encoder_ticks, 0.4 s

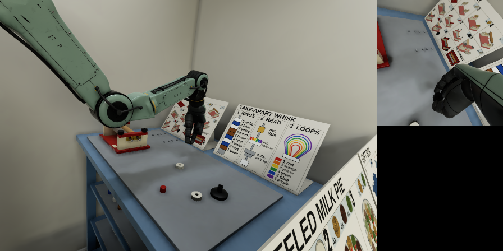R joints 2 33 82 7 -99 -29, 687 13 104, -28 -19 -94, 83 45 -34, 17, tips 19 35 149, 31 71 151, 8 71 150, -13 52 68. Torso joints 741. Base. Camera 123 -541 370, 68 69 -25, 73 -68 13
2065,2422,2976,2131,927,1716,17,19,35,149,31,71,151,8,71,150,-13,52,68,741,0,0,2048

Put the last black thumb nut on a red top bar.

1968,2450,2947,2236,847,1523,3,21,51,144,29,62,147,7,64,147,-13,52,68,741,0,0,2048
